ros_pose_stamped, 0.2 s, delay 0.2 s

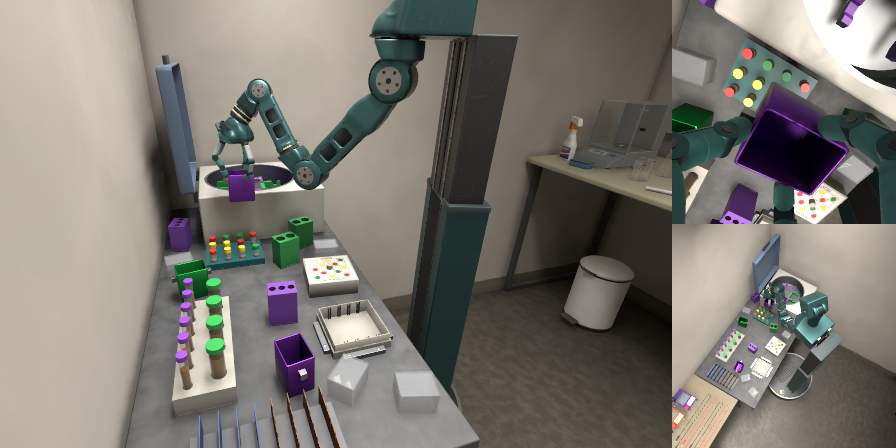R 510 -109 279, 4 1 -100, -95 -31 -4, 61, tips 0 -37 152, 34 20 152, -35 20 152. Base. Camera 222 957 610, -1 -91 -42, -100 0 3
pose: {position: {x: 0.5105, y: -0.1091, z: 0.2787}, orientation: {x: -0.809, y: 0.588, z: -0.011, w: 0.017}}
gripper: {position: 0.0614}
thumb: {thumb_x: 0.0000, thumb_y: -0.0371, thumb_z: 0.1519}
index: {index_x: 0.0341, index_y: 0.0197, index_z: 0.1523}
middle: {middle_x: -0.0351, middle_y: 0.0202, middle_z: 0.1523}
base: {forward: 0.0000, left: 0.0000, turn_left: 0.000}

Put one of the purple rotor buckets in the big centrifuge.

pose: {position: {x: 0.5118, y: -0.2140, z: 0.2959}, orientation: {x: -0.807, y: 0.590, z: -0.009, w: 0.010}}
gripper: {position: 0.0467}
thumb: {thumb_x: 0.0000, thumb_y: -0.0257, thumb_z: 0.1488}
index: {index_x: 0.0151, index_y: 0.0107, index_z: 0.1463}
middle: {middle_x: -0.0161, middle_y: 0.0122, middle_z: 0.1463}
